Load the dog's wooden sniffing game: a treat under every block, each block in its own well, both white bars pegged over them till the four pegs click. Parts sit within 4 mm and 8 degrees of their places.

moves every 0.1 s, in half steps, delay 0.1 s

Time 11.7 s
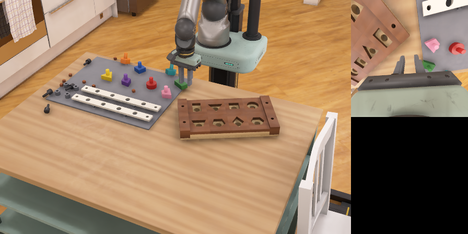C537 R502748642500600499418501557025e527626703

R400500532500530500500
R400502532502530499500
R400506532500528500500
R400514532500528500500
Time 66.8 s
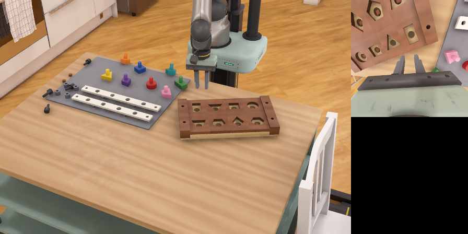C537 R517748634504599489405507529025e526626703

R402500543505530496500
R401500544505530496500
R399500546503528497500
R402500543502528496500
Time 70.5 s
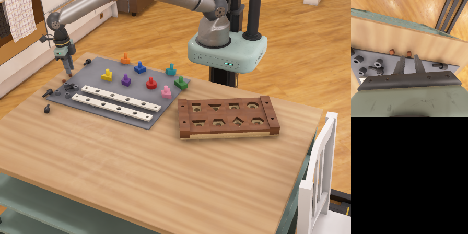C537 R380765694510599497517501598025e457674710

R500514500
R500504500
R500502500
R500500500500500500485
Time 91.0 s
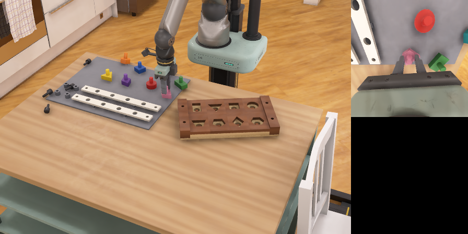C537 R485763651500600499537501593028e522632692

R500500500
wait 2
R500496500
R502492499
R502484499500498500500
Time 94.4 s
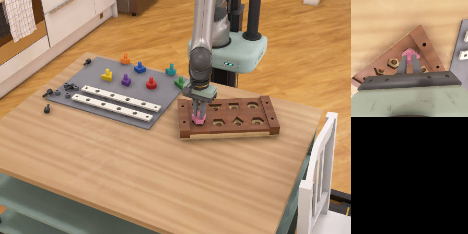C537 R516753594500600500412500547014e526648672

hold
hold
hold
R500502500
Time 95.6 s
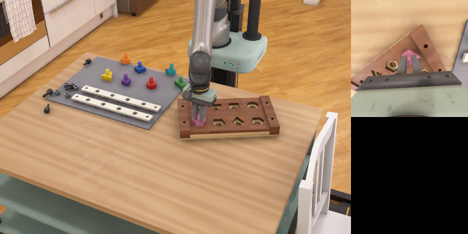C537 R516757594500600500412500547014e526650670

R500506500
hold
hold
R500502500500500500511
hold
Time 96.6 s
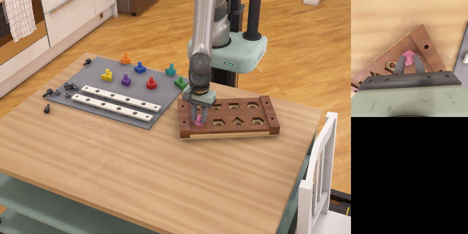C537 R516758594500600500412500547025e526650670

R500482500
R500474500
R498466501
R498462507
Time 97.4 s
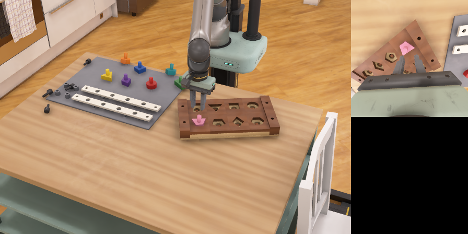C537 R514746600500600501412500547028e526643676

R483486590503500497500
R479492598506498498500
R479496601506498498500
R480498602506500498500
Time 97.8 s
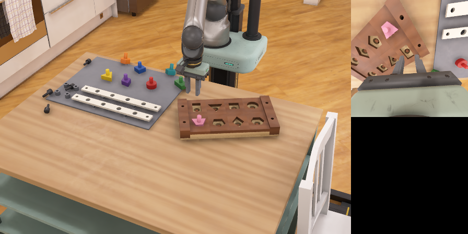C537 R510744620502600503411500546028e525634689

R481498599506500498500
R481504599506498498500
R481510599
R481516597504500499500
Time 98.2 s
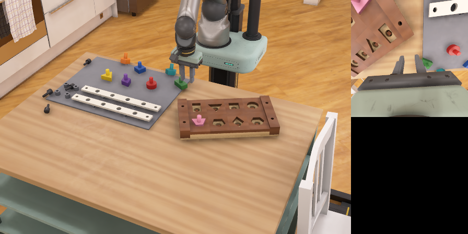C537 R506744643503600507411500546028e525627702

R481524594506500498500
R483526584506500498500
R485524571
R491520553504500499500
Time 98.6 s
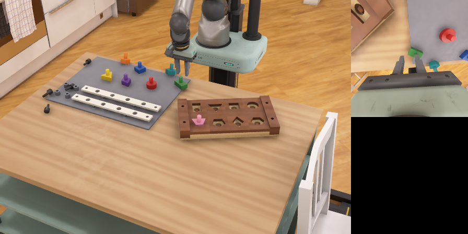C537 R502749662505599510411500546028e525624710

R495512534
R496506517
R498502507
hold
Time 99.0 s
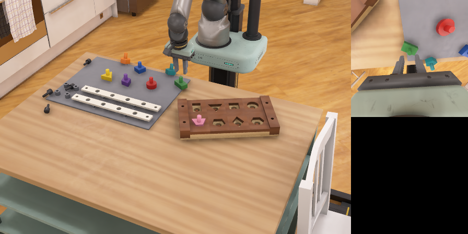C537 R500751668505599511411500546028e524623712

R500500500
hold
R500502500
R500508500500498500500
R499518498
R499530498
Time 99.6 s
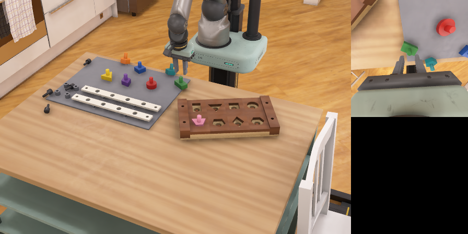C537 R500753668505599511411500545028e524623712

R500538500
R500538500
R499530498
R499518498
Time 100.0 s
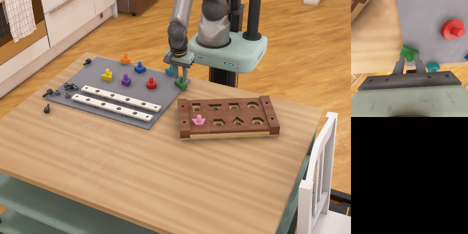C537 R500761668505599511411500545028e521626706

R500508500
R500502500
hold
R500500500499500498472
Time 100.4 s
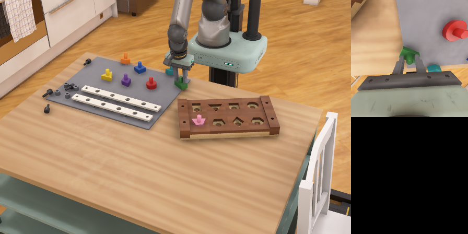C537 R500762668505599511411500545028e520627704

hold
hold
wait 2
R500498500
R500492500
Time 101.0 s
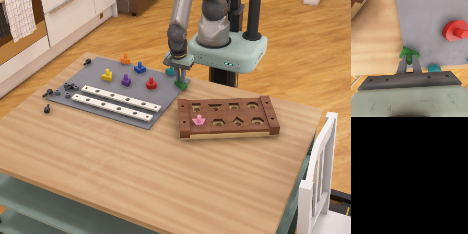C537 R500762668506599511411500545014e519627704

R500482497
R502474490500502500500
R509464476500508500500
R513454460500512500500
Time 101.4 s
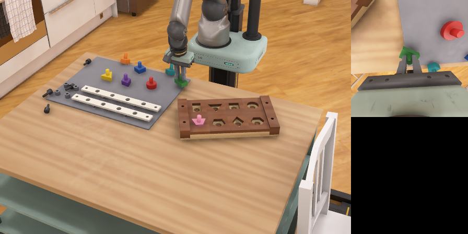C537 R501758667506599511411500546014e521626706

R517452440500518500500
R522458422500524500500
R527468410500530500500
R529478403500532500500
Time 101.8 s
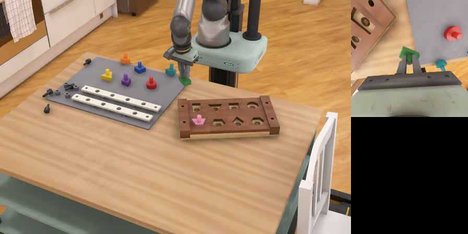C537 R505748652507599510420500559014e524625707

R528492398500532500500
R528504398500532500500
R526514408499528498500
R522522422497524500500
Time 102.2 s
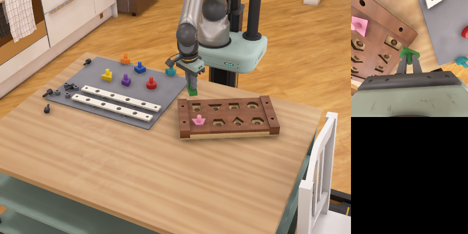C537 R511747630509599508436499577014e525630695

R515524444497518500500
R509524465500512500500
R504518483
R502512493
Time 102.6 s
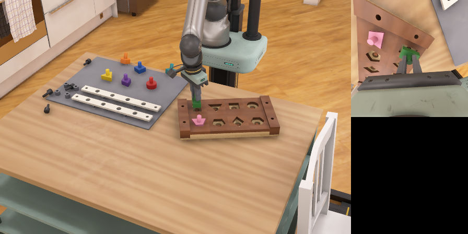C537 R515752620510599507446500584014e526637685

R500506500
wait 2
R500500500
hold
R503502500
R503504500497502500500
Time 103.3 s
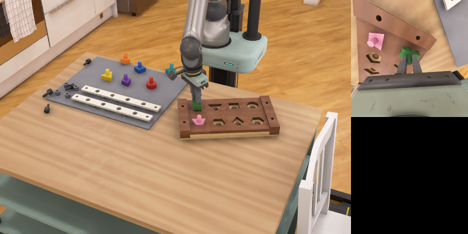C537 R515753619510599507446500584014e526638683

R500508500
R500510500
R500512500
R500512500
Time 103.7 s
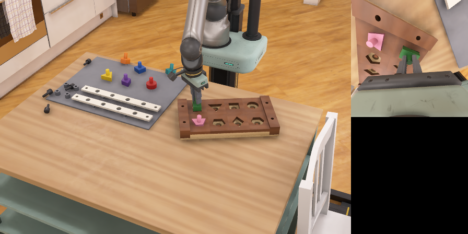C537 R515755619511599505447501585014e526638683

R500510500
R500510500
R500510500
hold
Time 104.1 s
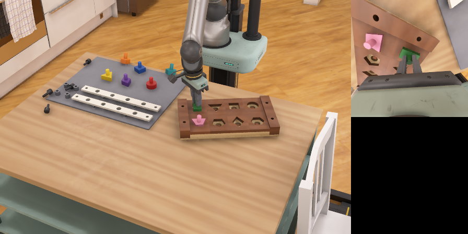C537 R515757619511599505447501585014e525639682

hold
R500502500500500500511
hold
hold
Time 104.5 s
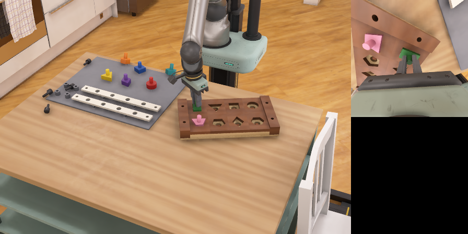C537 R515758619511599505447501585025e525639681

R500498500
R500494500
R500486500
R500478500
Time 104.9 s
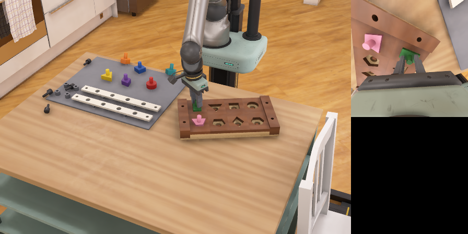C537 R515757619511599505447501585025e525639682

R500470500
R498462501
R491462511
R482466521498500501503
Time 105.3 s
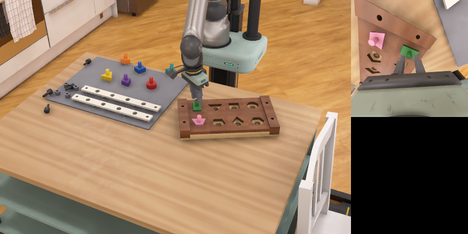C537 R515751619511599505447501585025e526636685

R467472535500498503500
R454478551500498503500
R441484563498500504500
R433488572497500505500
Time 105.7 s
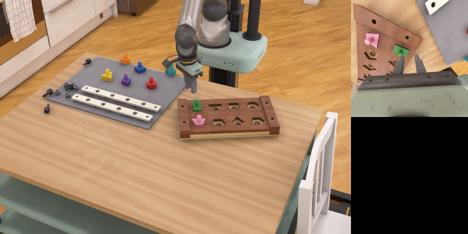C537 R508745627509599505446501584028e525632693

R431494576498498504500
R430498578498498504500
R428506576498498504500
R430512575497498505500
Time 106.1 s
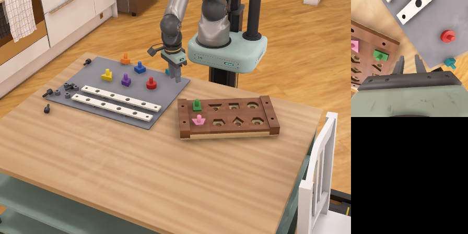C537 R493743643506600503445501584028e522627703

R431520573
R436524572498500504500
R445526562500500506500
R454524551
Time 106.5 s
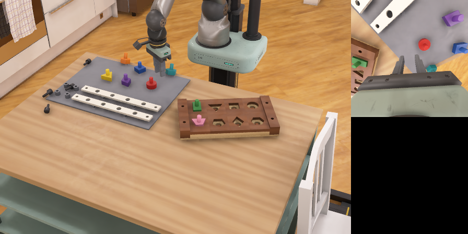C537 R477747659503600501444501583028e518626708

R467520535500498503500
R479512521
R492504509
R497502503
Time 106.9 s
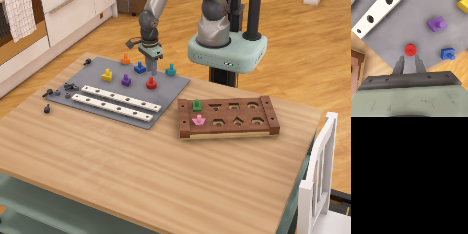C537 R470751668500600500444500583028e515626709

hold
hold
R500506500
R500514500
R500526500
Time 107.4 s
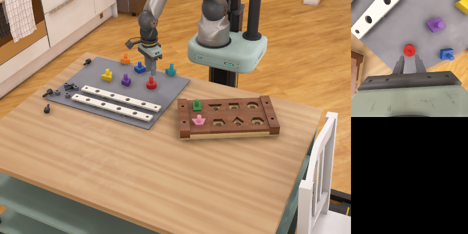C537 R469752668500600500444500583028e514626709

R500536500498500501500
R499538498
R500534500
R500524500
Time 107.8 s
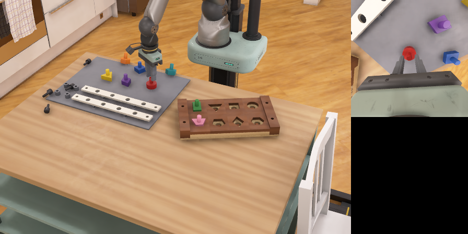C537 R469759668500600500444500583028e511629705

R500514500
hold
hold
R500500500500500500472
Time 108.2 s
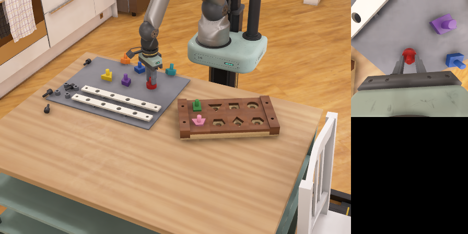C537 R469763668500600500444500583028e509631703

hold
hold
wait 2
R500496500
R502492499
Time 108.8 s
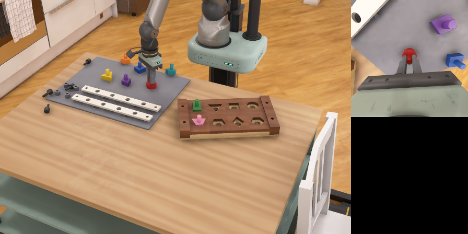C537 R469763668500600500444500583014e509631703

R504484499
R510474496500498500500
R525464489500494500500
R541460480500490500500
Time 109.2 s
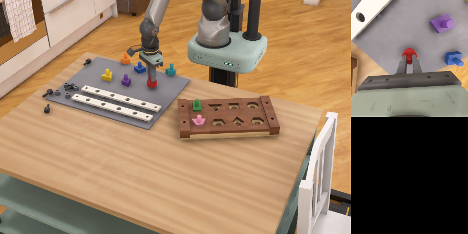C537 R470759667500600500443500582014e511629705

R559458470500486500500
R572460464500484500500
R585466460502482499500
R591474458502480499500
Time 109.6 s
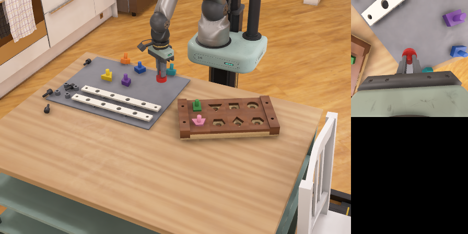C537 R483750661499600499435500576014e520625710

R594484455500478500500
R597492453499478498500
R597496453499478498500
R597500453500478500500
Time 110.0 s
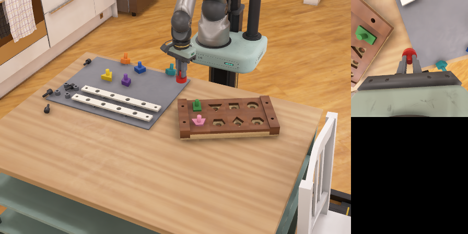C537 R503746652500600500424500565014e528623711

R598500454500478500500
R597500453500478500500
R597500453499478498500
R598500454499478498500
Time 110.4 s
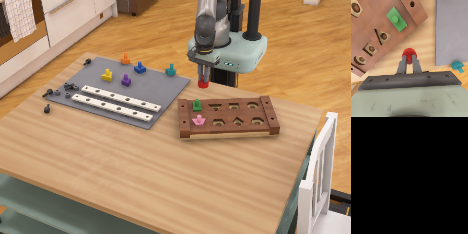C537 R525746642499600500414499551014e533624706

R598502454500478500500
R597504453500478500500
R595506454502480499500
R592508457499480498500
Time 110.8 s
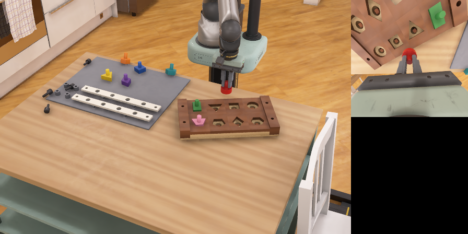C537 R546747632499600500407499536014e538627699

R582516460499482498500
R569520466500484500500
R548522476500488500500
R531522486
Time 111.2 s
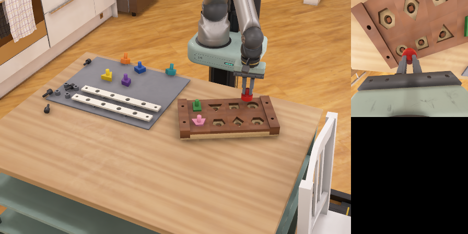C537 R564750623500600500403500523014e544633689

R513516494499498498500
R503512497
hold
hold
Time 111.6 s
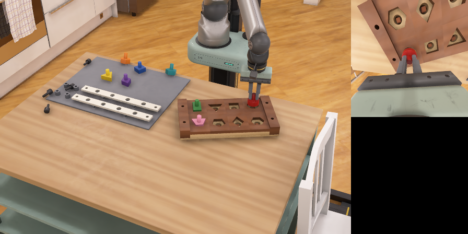C537 R569753621500600500402500520014e546635686

hold
R500500500
R500502500
R501506502501500502500
R501508502
